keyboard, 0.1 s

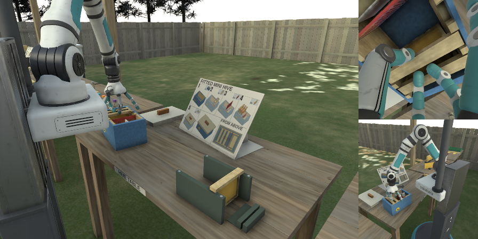R -319 394 1143, 2 100 -1, -53 2 85, 27, tips 0 -22 147, 93 -30 143, 13 18 147, -12 17 147, -96 -31 142. Base. Camera 529, 0 37 93, 100 1 0

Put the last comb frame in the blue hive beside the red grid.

> r1 z2 index 7 -2 -4 little -5 -2 -4
